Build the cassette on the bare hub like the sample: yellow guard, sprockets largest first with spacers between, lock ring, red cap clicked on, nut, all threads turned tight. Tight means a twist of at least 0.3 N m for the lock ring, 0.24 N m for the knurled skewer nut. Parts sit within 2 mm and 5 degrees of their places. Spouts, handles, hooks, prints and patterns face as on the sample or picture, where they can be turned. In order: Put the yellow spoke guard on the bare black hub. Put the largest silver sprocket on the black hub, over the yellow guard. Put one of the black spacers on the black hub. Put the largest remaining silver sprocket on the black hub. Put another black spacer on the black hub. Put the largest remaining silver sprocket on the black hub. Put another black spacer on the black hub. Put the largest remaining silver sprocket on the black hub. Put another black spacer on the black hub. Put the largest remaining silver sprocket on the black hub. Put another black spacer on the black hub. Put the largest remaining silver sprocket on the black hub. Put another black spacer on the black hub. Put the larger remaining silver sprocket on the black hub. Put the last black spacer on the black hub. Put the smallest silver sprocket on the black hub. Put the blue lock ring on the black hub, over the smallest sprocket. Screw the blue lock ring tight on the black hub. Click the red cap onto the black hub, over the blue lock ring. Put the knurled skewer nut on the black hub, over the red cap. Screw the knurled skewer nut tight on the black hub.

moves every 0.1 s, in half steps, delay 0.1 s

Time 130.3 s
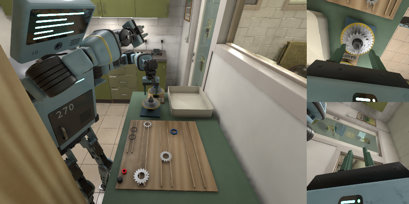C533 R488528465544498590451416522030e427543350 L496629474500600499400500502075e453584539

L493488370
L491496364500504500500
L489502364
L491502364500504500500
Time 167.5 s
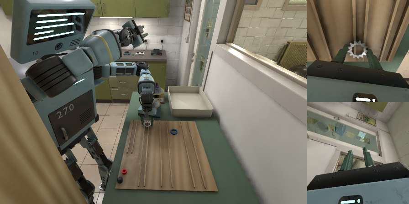C533 R488528465544498590451416522030e427543350 L492667435500600500403500523055e478597510

hold
hold
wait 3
L500472500
L500444504500498500500
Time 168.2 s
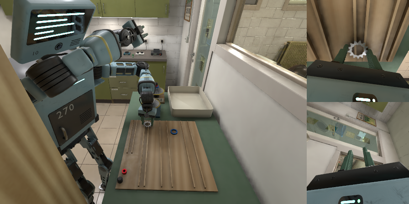C533 R489528465544498590451416522030e427543350 L492666435500600500403500523054e479597510

L503428510502488500500
L503428516502474500500
L503442516500454500500
L503460516500436500500e491480517
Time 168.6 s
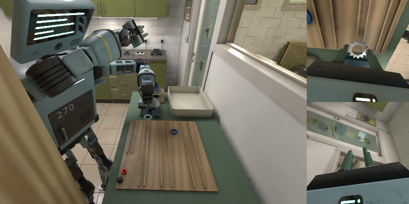C533 R488528465544498590451416522030e427543350 L492650438500600500400500504054e477591513

L503466518500428500500e491482517
L503462522500428500500e489482519
L501462524500428500500
L503460526500428500500
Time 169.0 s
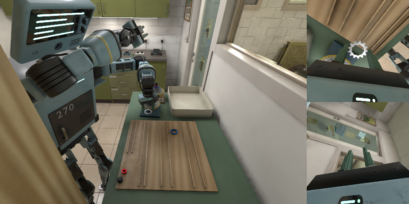C533 R489528465544498590451416522030e427544350 L493643442500600500409500458054e476588516

L503460526500428500500
L503460526502428500500
L503460524502428500500
L503460524500428500500
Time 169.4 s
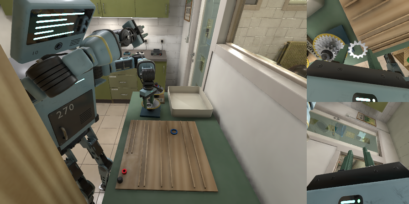C533 R488528465544498590451416522030e427544350 L493634447500600500444500417054e473586521

L503464524500428500500
L503468528500428500500e485484519
L506480536500428500500e479486523
L504492544500428500500
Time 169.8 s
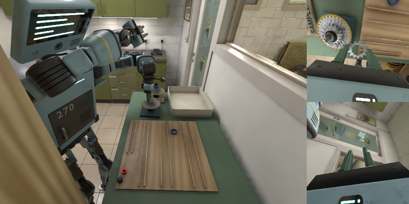C533 R489528465544498590451416522030e427544350 L494627453500600500494500400054e470583525

L505498548500428500500
L505500550502428500500
L507500548502428500500
L506500546500428500500
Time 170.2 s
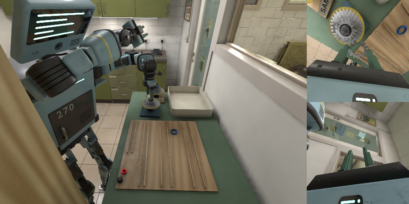C533 R488528465544498590451416522030e427544350 L495626463500600500546500411054e463582531

L504502546500428500500
L504504544500428500500
L504512540502432500500
L504522534502442500500
